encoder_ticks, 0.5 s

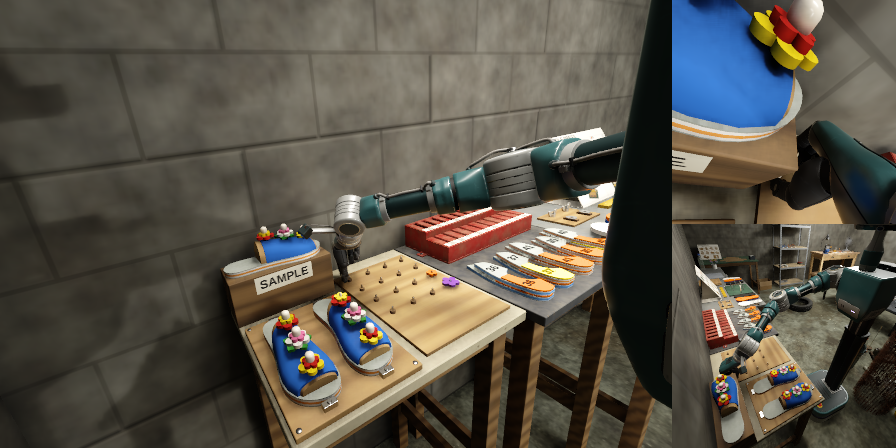R joints 71 10 -88 55 39 -64 74, 719 -10 25, 0 0 -100, 96 -28 0, 7, tips 15 31 124, 15 62 125, 7 44 74, -10 40 66, -21 39 60. Torso joints 723. Base. Camera 39 289 419, 87 -38 -32, -42 -90 -10
2854,2161,1047,2670,2486,1322,2895,7,15,31,124,15,62,125,7,44,74,-10,40,66,-21,39,60,723,0,0,2048

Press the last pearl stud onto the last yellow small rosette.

2854,2162,1047,2670,2486,1322,2894,0,16,35,123,16,57,125,7,44,73,-10,40,66,-21,39,60,723,0,0,2048
